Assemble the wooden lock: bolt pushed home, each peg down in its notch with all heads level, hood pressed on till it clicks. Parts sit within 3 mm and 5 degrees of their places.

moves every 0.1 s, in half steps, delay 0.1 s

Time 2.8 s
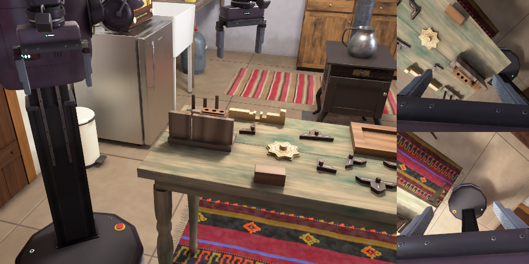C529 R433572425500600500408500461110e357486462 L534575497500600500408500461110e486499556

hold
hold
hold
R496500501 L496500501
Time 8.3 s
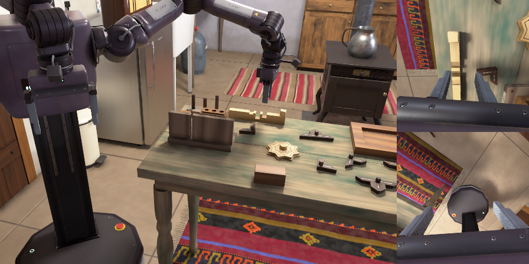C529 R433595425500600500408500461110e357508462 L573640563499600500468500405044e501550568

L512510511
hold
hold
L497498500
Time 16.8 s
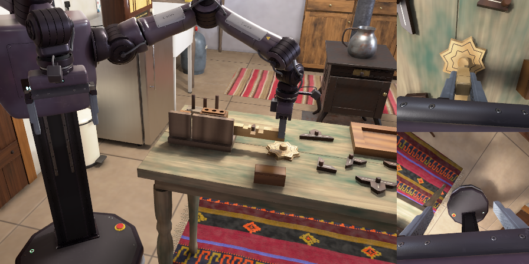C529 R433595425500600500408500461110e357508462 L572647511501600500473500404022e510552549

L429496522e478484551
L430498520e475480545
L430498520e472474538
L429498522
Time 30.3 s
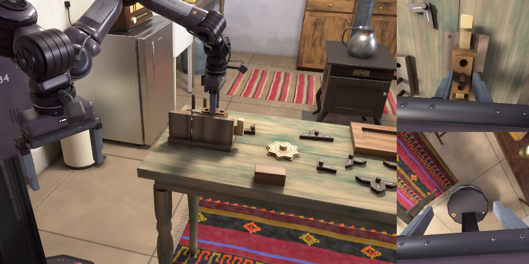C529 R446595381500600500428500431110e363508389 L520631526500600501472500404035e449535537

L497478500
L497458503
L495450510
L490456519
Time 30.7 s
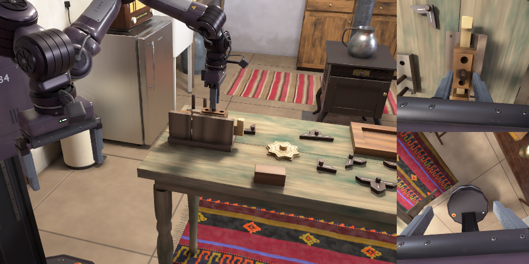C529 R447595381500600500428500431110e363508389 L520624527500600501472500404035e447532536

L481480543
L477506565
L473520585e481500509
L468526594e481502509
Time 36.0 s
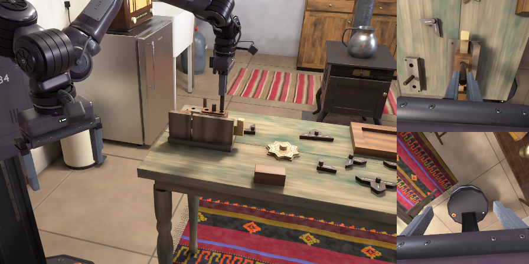C529 R447595381500600500428500431110e363508389 L526617524499600501472501404013e452529530

L496548501
L497550500
L497542500
L497528500
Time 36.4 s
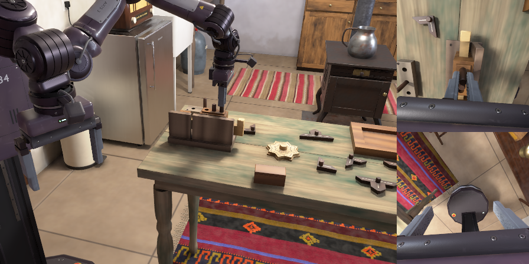C529 R447595381500600500428500431110e363508389 L526628524499600501472500404013e454534533

L497514500
hold
hold
hold
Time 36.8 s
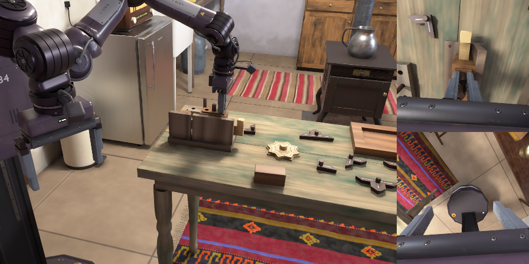C529 R446595381500600500428500431110e363508389 L526631524500600501472501404013e455535533

L497500500500500500522
hold
hold
hold
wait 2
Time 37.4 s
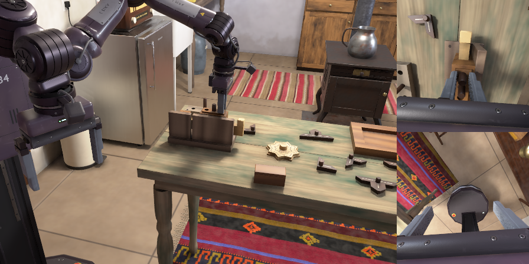C529 R447595381500600500428500431110e363508389 L526632524499600501472501404034e455535533

hold
hold
hold
hold
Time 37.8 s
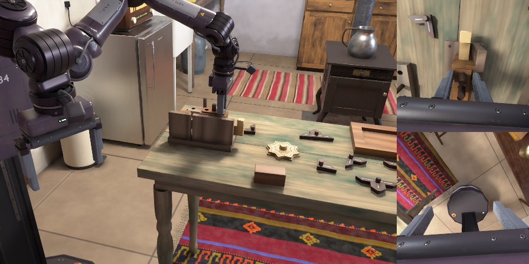C529 R446595381500600500428500431110e363508389 L526631524500600501472501404035e455535533

L497478500
L496458501
L494450508
L493456519
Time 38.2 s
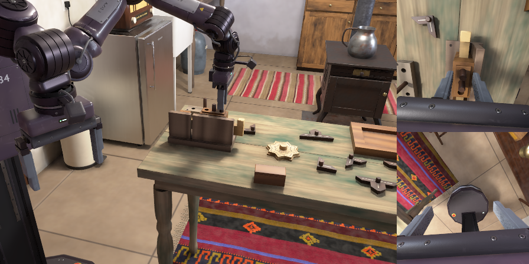C529 R447595381500600500428500431110e363508389 L525625525500600501472501404035e453532532

L488478542
L484502564
L480518584e488502510
L476526595e489506512
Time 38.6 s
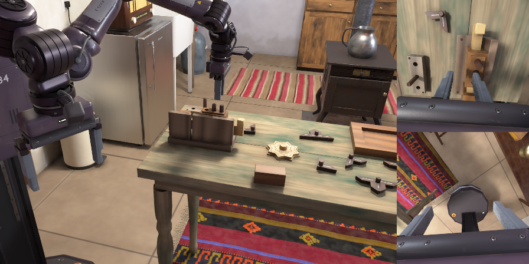C529 R447595381500600500428500431110e363508389 L523624538499600501472501404035e449531534

L474528599499500498500e492512515
L474528599
L474526599
L475528596
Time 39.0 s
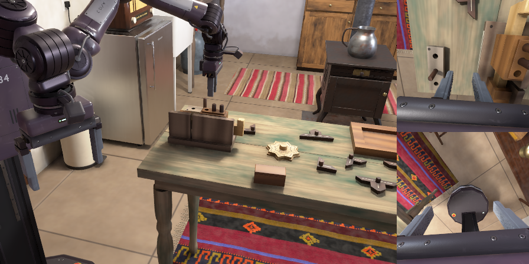C529 R446595381500600500428500431110e363508389 L517630560500600500472500404035e447534537

L478530588
L480534575
L486544551
L491554526
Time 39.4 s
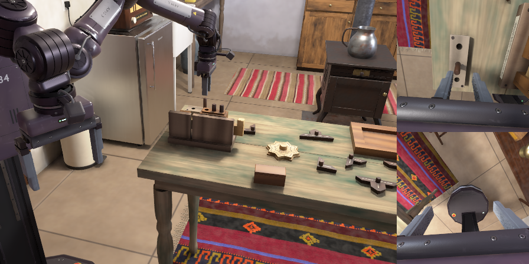C529 R446595381500600500428500431110e363508389 L514639576500600500472500404035e450540540

L495552510
L497540503
L497520500
L497504500
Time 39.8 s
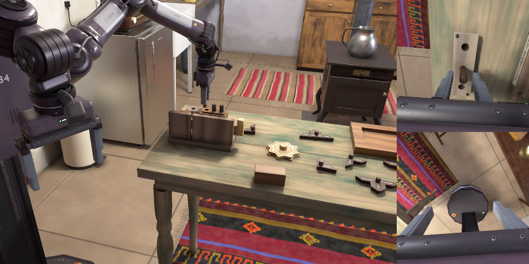C529 R447595381500600500428500431110e363508389 L513648577500600500472500404035e451545542

hold
L497498500
L497498500500500500466
hold
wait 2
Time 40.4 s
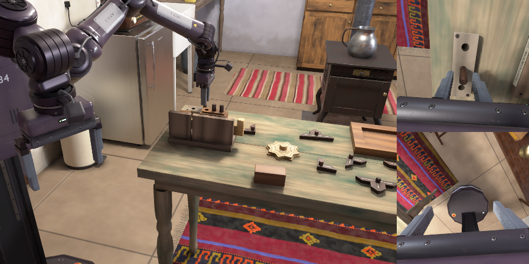C529 R447595381500600500428500431110e363508389 L513648577500600500472500404019e451545542

L497498500
hold
L497496500
L497478500
L497456497
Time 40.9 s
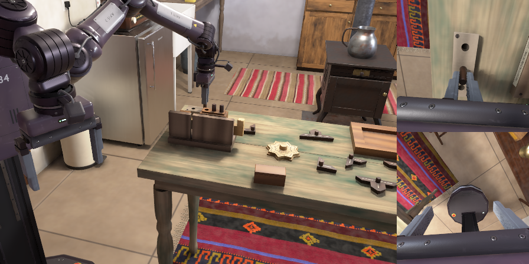C529 R447595381500600500428500431110e363508389 L513648577500600500472500404013e451544542

L497440487
L496434471
L495440446
L496448422
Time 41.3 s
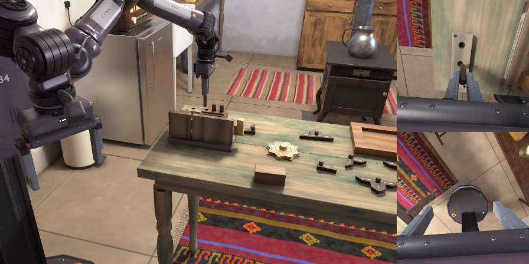C529 R446595381500600500428500431110e363508389 L513635573500600501472501404013e446536539

L497450408e479464481
L496448403e480466480
L496450403e483472483
L497450402e488486495
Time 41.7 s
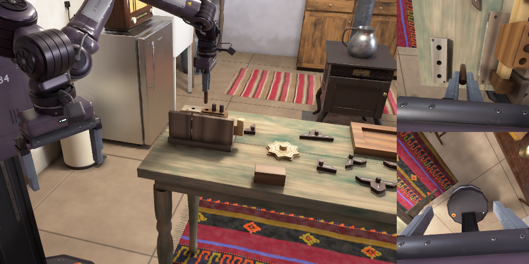C529 R447595381500600500428500431110e363508389 L513624552500600501472501404013e441528535

L497450405e493498501
L497452410
L495462427
L497474450
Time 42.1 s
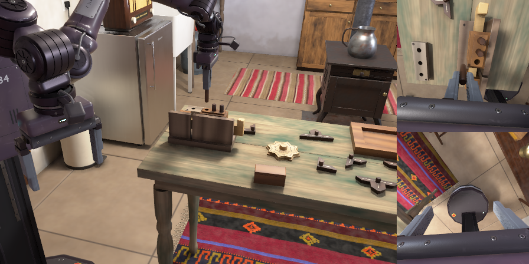C529 R447595381500600500428500431110e363509389 L513614532500600501472501404013e438526535

L498486473
hold
hold
hold
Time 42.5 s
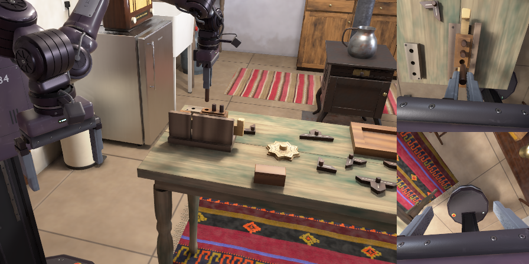C529 R447595381500600500428500431110e363509389 L513611527500600500472500404013e439526534

L497514500
L496528501
L497532503
L497530503
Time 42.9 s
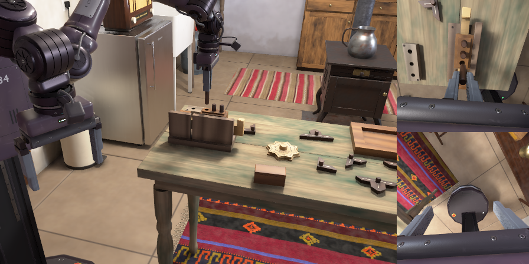C529 R446595381500600500428500431110e363509389 L513615528500600500472500404013e440528536

L497530500
L497532500502500499500
L497540500
L497548500
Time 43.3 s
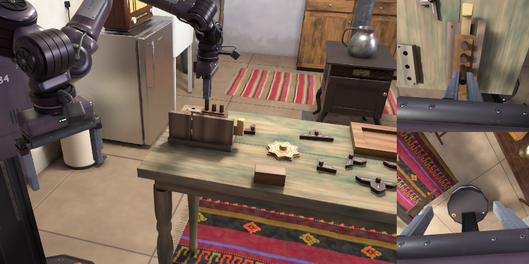C529 R446595381500600500428500431110e363509389 L513623528500600501472501404013e441531538

L497540500
L497526500
hold
L497500500
